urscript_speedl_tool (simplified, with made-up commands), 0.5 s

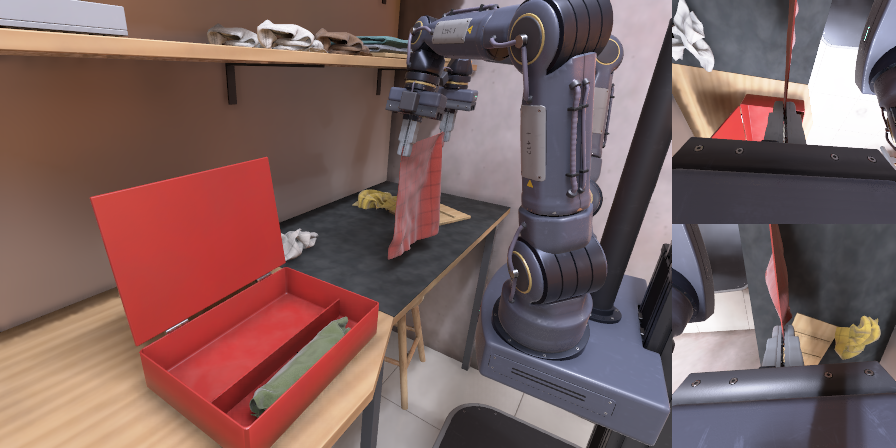R 291 156 1012, -6 100 4, -82 -7 56, 2. L 150 155 805, -18 98 -13, 81 7 -58, 2. Base. Camera 471, 1 38 93, 100 -2 0

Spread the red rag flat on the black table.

right: speedl(in_tool([0.000, 0.049, 0.009, -0.20, 0.00, 0.00]), a=5)
right: rq_move(251)
left: speedl(in_tool([0.000, -0.049, 0.009, 0.20, 0.02, -0.01]), a=5)
left: rq_move(242)
set_base([0.000, 0.000, 0.000])
